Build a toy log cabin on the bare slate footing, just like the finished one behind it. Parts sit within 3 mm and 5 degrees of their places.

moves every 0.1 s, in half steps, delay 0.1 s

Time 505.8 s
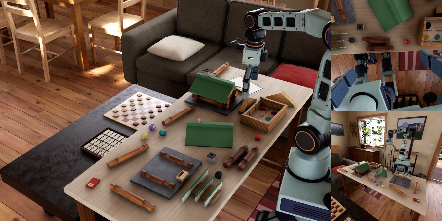C533 R576693581500600500540500592138e621607507

hold
B500499500
B500497499
B500494498
B501491497
B501488497
B501485496
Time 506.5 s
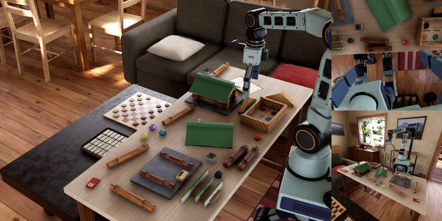C533 R577693584500600500541500591138e622607511

B501482495
B501479494
B501476493
B501474492
B502472492
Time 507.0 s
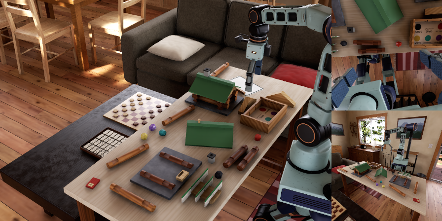C533 R583693595500600500542500591138e627607521

B502470492
B502467491
B502466490
B502465490
B502464490
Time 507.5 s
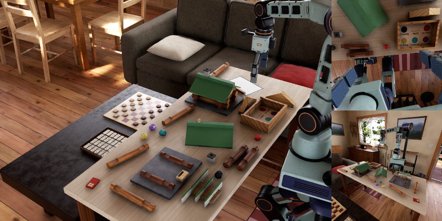C533 R592693613500600500546500589138e633607538

B502462489
B502461489
B502461489
B502461489
B502460488
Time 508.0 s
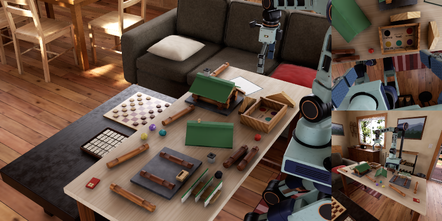C533 R604693634500600500549500587138e642607557

B502461489
B502461489
B502461489
B502462489
B502463489
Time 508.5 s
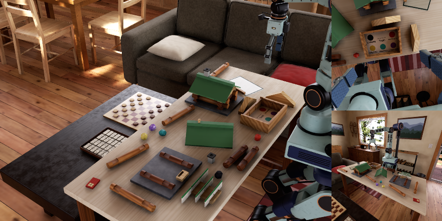C533 R617693654500600500553500585138e652607576

B502464490
B502465490
B502467491
B502470491
B501472492
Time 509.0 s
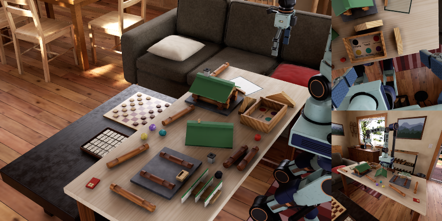C533 R630693672500600500556500583138e661607592

B501475493
B501477494
B501479494
B501481494
B501484495
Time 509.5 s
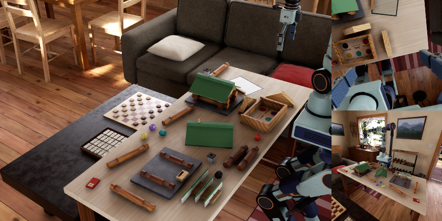C533 R639693684500600500558500581138e668607603

B501488497
B501491498
B501493498
hold
hold
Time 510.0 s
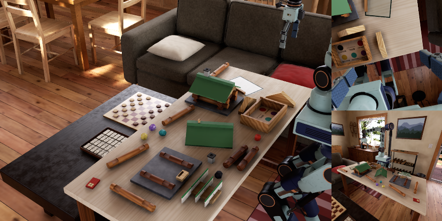C533 R642693689500600500559500581138e670607607

hold
hold
hold
R486510512500508500491
R472522528500518502476
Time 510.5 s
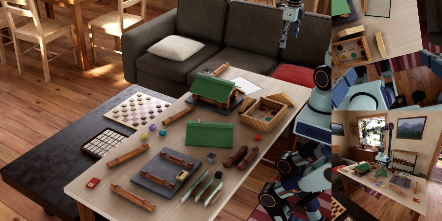C533 R642693689500600500559500580138e670607608

R455534542500526502500
R447540550502532501472
R441544554503534503500
R440546556503536503474
R442544556503536503500
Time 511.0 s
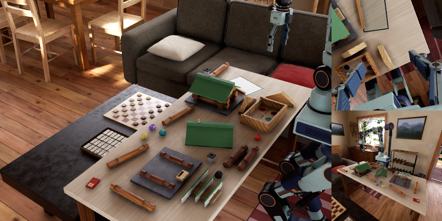C533 R629703701499600501579501561095e661609624

R442544556503536505475
R440544556501536506500
R440544556501536506474
R440544556503534503500
R442544556503534503485
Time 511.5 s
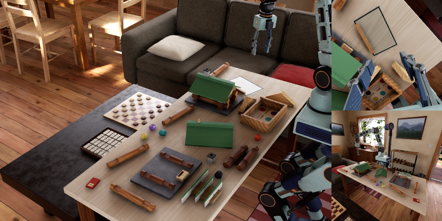C533 R611717718496600503596503528050e649615642

R441544554501536506500
R442544556501536506500
R442544556501536506500
R442544556501536506500
R440544556501536506500
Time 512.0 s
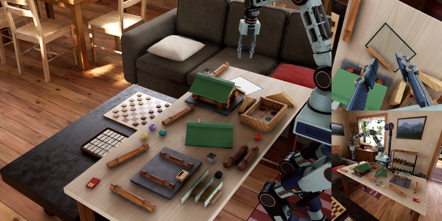C533 R595729733493600504600507495045e637626657

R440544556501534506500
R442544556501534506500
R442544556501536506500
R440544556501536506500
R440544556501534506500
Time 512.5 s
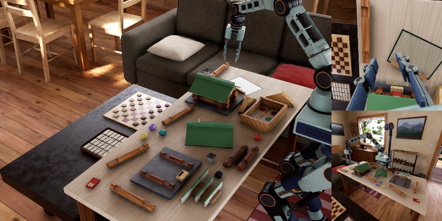C533 R581740746491599506593510465045e624644669

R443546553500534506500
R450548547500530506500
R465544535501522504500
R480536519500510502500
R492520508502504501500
